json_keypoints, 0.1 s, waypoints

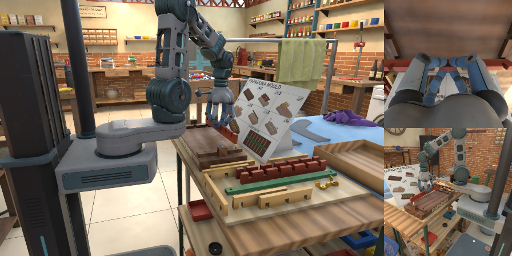R 455 160 891, -2 -2 -100, 67 74 -3, 15, tips 0 -17 156, 18 0 156, 0 16 157, -16 0 156. Base. Camera 123 -736 1187, 22 92 -31, 97 -23 -1
{"arm": {"points": [457.0, 162.9, 1011.0, 443.2, 147.1, 891.6, 466.4, 172.6, 890.5], "thumb": [0.0, -17.4, 155.8], "index": [17.5, 0.0, 156.2], "middle": [0.0, 16.1, 156.5], "ring": [-16.2, 0.0, 156.4]}, "base": [0.0, 0.0, 0.000]}

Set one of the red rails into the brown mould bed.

{"arm": {"points": [457.1, 163.0, 1002.9, 448.0, 152.5, 883.3, 461.7, 167.4, 882.6], "thumb": [0.0, -3.0, 147.5], "index": [-6.7, 0.0, 141.4], "middle": [0.0, -8.4, 141.7], "ring": [8.3, 0.0, 141.6]}, "base": [-0.1, 0.0, 0.000]}
